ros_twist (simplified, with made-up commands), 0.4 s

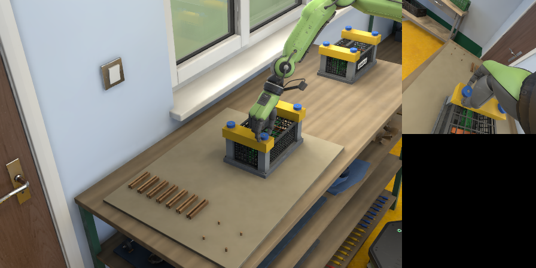R 571 -502 170, 0 0 -100, 99 -10 0, 20, tips 15 22 124, 15 72 126, 7 43 74, -10 40 66. Base. Camera 1661 199 1037, -62 -55 -55, -64 77 -6

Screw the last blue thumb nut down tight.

twist: {linear: {x: 0.001, y: 0.001, z: 0.007}, angular: {x: 0.00, y: 0.00, z: 0.03}}
gripper: {position: 0.024}
thumb: {thumb_x: 0.000, thumb_y: 0.000, thumb_z: 0.002}
index: {index_x: 0.000, index_y: 0.000, index_z: 0.000}
middle: {middle_x: 0.000, middle_y: 0.000, middle_z: 0.000}
ring: {ring_x: 0.000, ring_y: 0.000, ring_z: 0.000}
cmd_vel: {linear: {x: 0.000, y: 0.000}, angular: {z: 0.000}}
